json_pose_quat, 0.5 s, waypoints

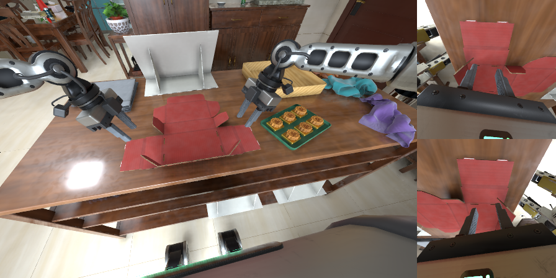R 447 -213 109, -3 34 -94, -97 -24 -6, 40. L 460 172 114, -2 -30 -95, 98 -21 4, 41. Base. Head -12 50. Camera 115 -16 439, 63 -13 -77, -20 -98 0
{"right": {"position": [0.447, -0.213, 0.109], "rotation": [0.128, -0.779, 0.603, 0.116], "gripper": 0.040}, "left": {"position": [0.460, 0.172, 0.114], "rotation": [0.113, 0.769, 0.620, -0.105], "gripper": 0.041}, "base": [0.000, 0.000, 0.000], "head": [-0.202, 0.878]}

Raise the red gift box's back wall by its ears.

{"right": {"position": [0.503, -0.221, 0.123], "rotation": [0.075, -0.449, 0.874, 0.169]}, "left": {"position": [0.520, 0.163, 0.124], "rotation": [0.053, 0.389, 0.909, -0.140]}, "head": [-0.200, 0.878]}
